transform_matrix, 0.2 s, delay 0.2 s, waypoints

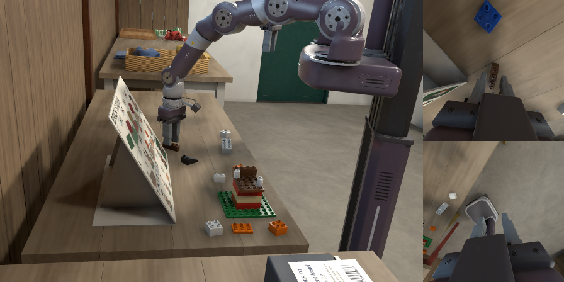R 285 -363 323, 1 0 -100, -33 -94 0, 37. L 547 67 33, 0 0 -100, -33 -94 0, 31. Base. Camera 142 1306 525, 19 -92 -35, -97 -23 7
right matrix: 0.943 -0.333 0.005 0.285 -0.333 -0.943 -0.002 -0.363 0.006 0.001 -1.000 0.323; gripper: 0.037
left matrix: 0.943 -0.334 -0.003 0.547 -0.334 -0.943 0.002 0.067 -0.003 -0.001 -1.000 0.033; gripper: 0.031
base: 0.000 0.000 0.000

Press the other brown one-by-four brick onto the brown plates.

right matrix: 0.943 -0.333 0.005 0.285 -0.333 -0.943 -0.003 -0.363 0.006 0.002 -1.000 0.323
left matrix: 0.946 -0.325 0.001 0.546 -0.325 -0.946 0.000 0.067 0.001 -0.001 -1.000 0.018
base: 0.000 0.000 0.001
